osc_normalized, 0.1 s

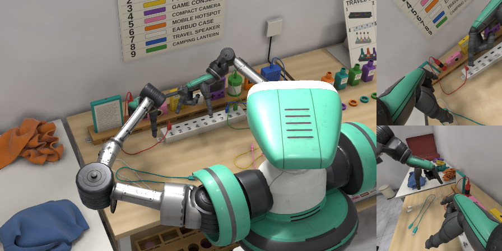R 558 40 172, -62 35 -71, 50 87 -1, 68, tips 15 -10 124, 15 102 125, 6 44 74, -10 40 66, -22 39 60. L 556 205 181, 0 0 -100, -100 0 0, 67, tips 15 10 123, 15 -102 125, 6 -44 74, -10 -40 66, -22 -39 59. Base. Camera -653 608 1324, 67 -31 -67, -41 -91 1

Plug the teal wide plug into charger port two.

[-0.022, 0.007, -0.014, -0.044, -0.019, -0.069, 0.03, 0.001, 0.010, -0.002, 0.000, -0.012, -0.001, 0.000, 0.000, 0.000, 0.000, 0.000, 0.000, 0.000, 0.000, 0.000, -0.008, -0.007, 0.008, -0.040, 0.006, -0.036, 0.03, 0.000, -0.009, -0.002, 0.000, 0.007, -0.002, 0.000, 0.000, 0.000, 0.000, 0.000, 0.000, 0.000, 0.000, 0.000, 0.000, 0.000, 0.000]
